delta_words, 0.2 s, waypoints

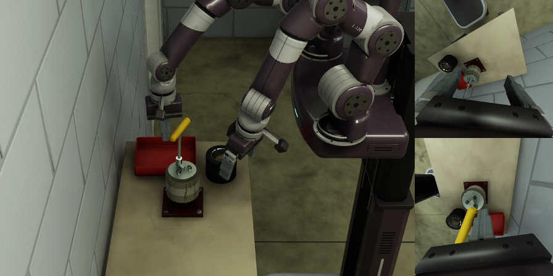R -113 1091 1424, 1 100 1, -99 1 -16, 0. L 80 1041 1246, -18 96 22, -61 6 -79, 94. Base. Camera 1367, 0 61 79, 100 0 0

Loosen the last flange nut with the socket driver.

R right 22 near 11 cw 4 L right 2 up 1 away 1 B500500500
